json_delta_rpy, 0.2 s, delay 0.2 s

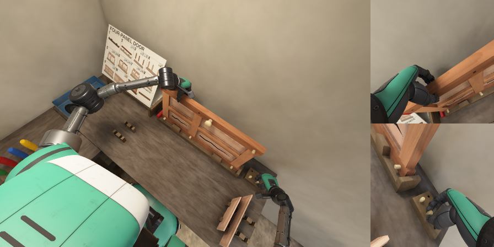R 579 -439 50, 7 2 -100, 87 48 7, 7, tips 14 34 124, 24 56 125, 5 57 125, -10 43 56, -22 42 51. L 582 131 330, 1 0 -100, -100 1 -1, 26, tips 12 -24 127, 23 -65 124, 6 -65 123, -10 -40 61, -21 -40 55. Base. Camera 139 -117 964, 45 21 -87, 59 -80 12

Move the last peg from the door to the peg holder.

{"right": {"position": {"x": -0.3, "y": -0.3, "z": 10.1}, "grip": 0.32, "thumb": {"thumb_x": 0.2, "thumb_y": -0.6, "thumb_z": 0.0}, "index": {"index_x": -1.8, "index_y": 1.4, "index_z": -0.1}, "middle": {"middle_x": 1.0, "middle_y": 2.3, "middle_z": 0.0}, "ring": {"ring_x": 0.1, "ring_y": -0.6, "ring_z": 3.6}, "little": {"little_x": 0.2, "little_y": -0.5, "little_z": 3.4}}, "left": {"grip": 0.11}}
